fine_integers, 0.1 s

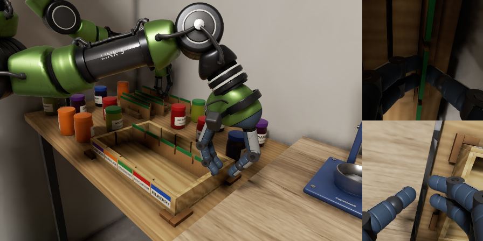R 311 -491 140, 0 0 -100, -29 96 0, 13, tips 0 -16 145, 12 15 147, -12 15 146. L 735 140 59, 10 0 -99, 99 2 10, 0, tips 0 8 146, 12 -8 147, -12 -8 147. Base. Camera -22 -689 380, 67 63 -38, 70 -71 5
31082,-49125,13977,-4585,31062,34,1331,0,-1586,14508,1151,1454,14650,-1152,1455,14650,73461,14042,5878,21515,21864,1158,0,0,844,14608,1152,-805,14726,-1151,-827,14696,0,0,0

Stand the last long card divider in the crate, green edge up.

31122,-49137,13969,-4586,31069,17,1382,0,-1611,14517,1151,1472,14662,-1151,1473,14662,73515,14040,5873,21514,21857,1164,30,0,-1895,12845,1151,1287,13571,-1152,1336,13529,-3,-9,-1
